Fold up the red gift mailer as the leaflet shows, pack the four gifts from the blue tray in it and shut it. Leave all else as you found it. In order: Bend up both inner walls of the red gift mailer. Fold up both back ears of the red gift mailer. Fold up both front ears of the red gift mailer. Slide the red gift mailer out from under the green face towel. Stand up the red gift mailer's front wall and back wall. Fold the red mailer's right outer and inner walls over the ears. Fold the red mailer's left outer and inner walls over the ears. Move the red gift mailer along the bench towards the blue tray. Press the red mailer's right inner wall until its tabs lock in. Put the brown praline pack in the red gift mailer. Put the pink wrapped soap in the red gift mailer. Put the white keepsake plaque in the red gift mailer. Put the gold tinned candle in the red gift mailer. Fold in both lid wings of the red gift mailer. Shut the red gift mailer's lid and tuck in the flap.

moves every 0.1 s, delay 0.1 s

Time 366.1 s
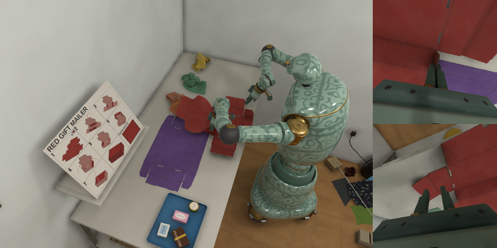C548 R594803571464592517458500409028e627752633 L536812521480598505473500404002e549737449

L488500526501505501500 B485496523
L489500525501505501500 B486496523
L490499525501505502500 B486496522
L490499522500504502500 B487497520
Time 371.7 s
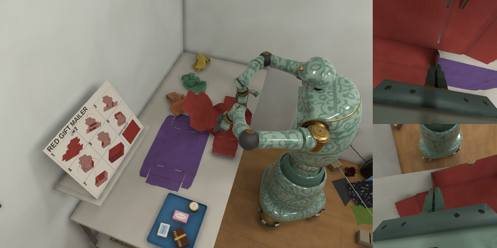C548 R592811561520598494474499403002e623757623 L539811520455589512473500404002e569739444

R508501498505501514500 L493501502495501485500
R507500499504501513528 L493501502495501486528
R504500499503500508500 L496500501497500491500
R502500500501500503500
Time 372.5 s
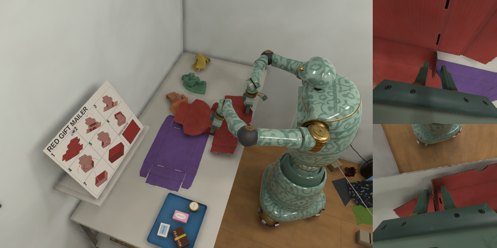C548 R595811560503600499474500403030e625757626 L537811521475597507473500404030e569739449

R533487485496500495500e503495504 L504505503495499482500
R525492480493501500497 L504504502495499483500
R513500474491501507500 L503503500495500485500
R503506469490502512497 L502502500496500486497
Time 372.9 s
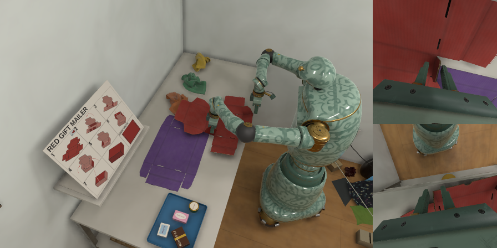C548 R607807553506599492473494404027e626755627 L538813522500600500474500403030e568742456

R499508467488502515500 L501502500496500486500
R498509466488502517492 L501501499496500487500
R495513465489503517500e502538489 L502501500497500489500
R491517462489504517482e501544483 L501500500498500492500
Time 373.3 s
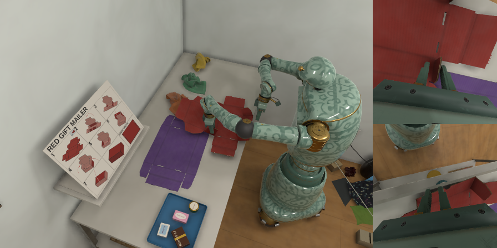C548 R607810540484596476474473407018e626764625 L538814522519598495474500404027e569746465

R486524459489504517500
R484527460491505516500 L501500499499500499500
R489519473494504511500
R496508489
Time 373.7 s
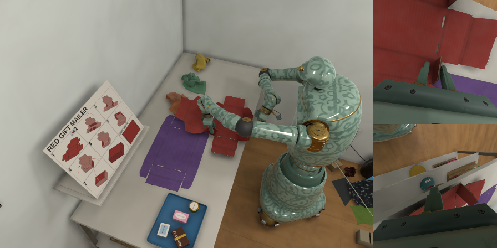C548 R601820523463586465476455414000e627783615 L538814522525597493474500404027e570748469

R499502498499500502500
hold
L500500500
hold
hold
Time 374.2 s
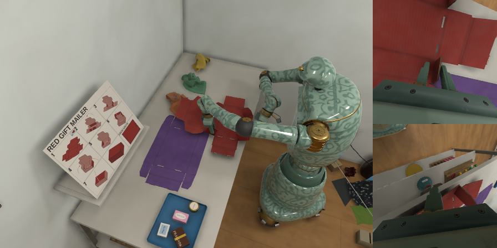C548 R601821522460584464477453415000e628786613 L538814522525597493474500404027e570748470

R498500502500499499500 L498502500499499498500
R495500503500498499500 L497504499499498496473
R495500503 L498504500
hold
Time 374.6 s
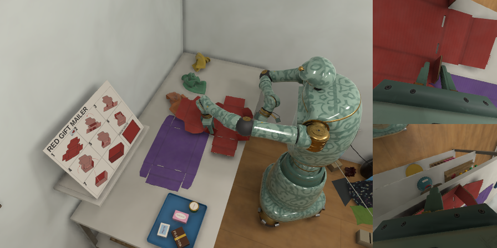C548 R599821523462585463478453415000e628786614 L538815522528596493475500403019e571749473

hold
R500499500
R495498501500499499500 L500501499500500501500
R490497502 L501501499501500503500
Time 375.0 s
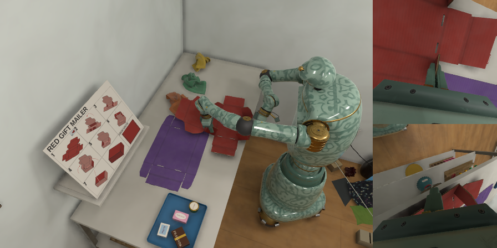C548 R599821523462585463478453414000e628786615 L537816522528596493475500403002e571750473

R488493503499498497500 L502501499502500507500
R487490503498498495500 L504501499503500510500
R486490502498497494500 L506501498504500513500
R486492501499497495500 L508501498504500516500
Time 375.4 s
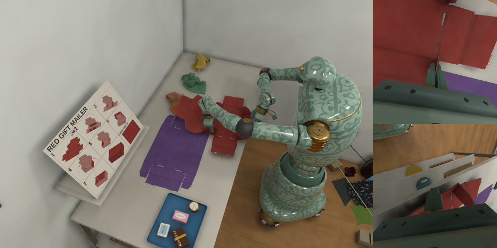C548 R595819524467586461479453414000e627782616 L538815521518598495476500403002e569747466

R486495501499497495500 L509501497504500517500
R486497500498498494500 L509501498505501517500
R484499500498497494500 L510501498505501516500
R483501500498497494500 L511501498504501516500
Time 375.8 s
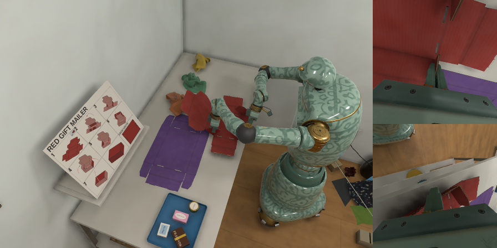C548 R590816524477588458478453414000e625778616 L540815521491600502476500403002e568742454

R482503501499497494500 L511501498504501516500
R483504501498497494500 L510501498504501517500
R484507500499497495500 L511502498504501516500
R488504500499498497500 L510502498505501517500
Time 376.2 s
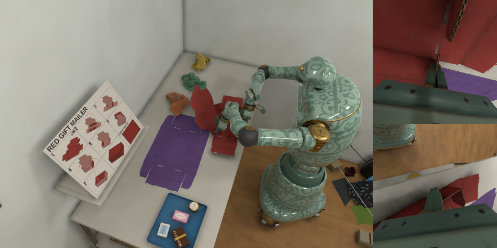C548 R584817524487588455478453415000e622777614 L543815520466594508476500403002e569739447

R493501501 L510502498505501518500
L509503499504501518500
L509503499504501517500
R498500500 L510503499505501517500
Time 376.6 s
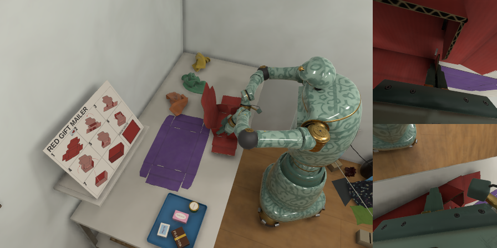C548 R581818524490588453479452415000e621777613 L545816519442580514476500403002e569741446

L510504499505501518500e499523504
R498500500 L509504500505501517500e501532500
L508502500503502511500e502527497
Le501512498
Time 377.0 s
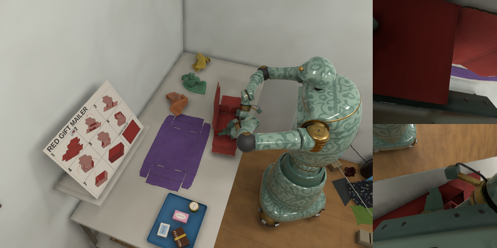C548 R581818524490588453479452415000e621777613 L547817519423562518477500403002e568750447

hold
hold
R514499502
R530497506500501501500
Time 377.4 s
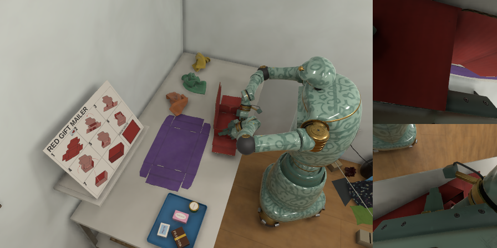C548 R581818524490588453479452415000e621777613 L547817518422560519477500403002e569752447

R533493522498502502500
R524489540497502503500
R519487550497502504500
R517487552497502504500
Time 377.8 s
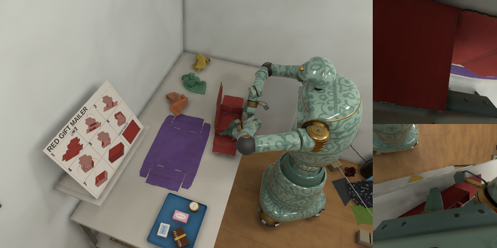C548 R593814536485586451479449417000e636775629 L548817519423560520475500403002e569752446

R517487552497502504500
R516488552497501504500
R513490553497501504500
R508492554496502504500
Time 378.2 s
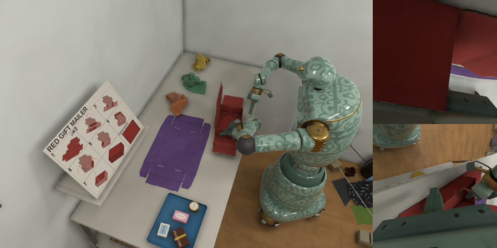C548 R598810555479583448480444419000e654770640 L548817519423560520475500403002e569752446

R503495555496502503500
R498498555497502503500
R494501554497501503500
R490503552497501503500
